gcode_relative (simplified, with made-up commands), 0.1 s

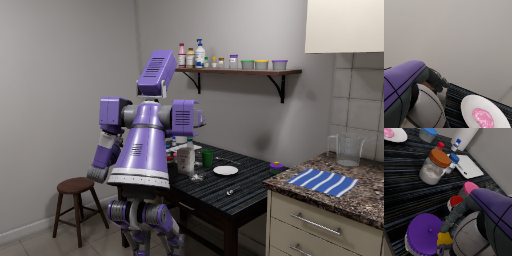R 336 78 92, 0 0 -100, 100 -8 0, 16, tips 15 30 124, 24 61 126, 6 61 125, -10 44 55. L 470 381 111, 80 -16 -58, -19 -98 0, 96, tips 15 9 124, 23 -102 125, 7 -103 126, -10 -40 66. Base. Camera -1359 -543 710, 95 22 -23, 22 -98 -2

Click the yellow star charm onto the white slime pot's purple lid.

T1 G91 G1 X6.7 Y6.3 Z-2.9 A0.0 B0.0 C0.0 S0.3
T1 M100 (thumb) 3.0 14.0 -13.0
T1 M100 (index) -1.0 -8.0 -5.0
T1 M100 (middle) -1.0 -8.0 -6.0
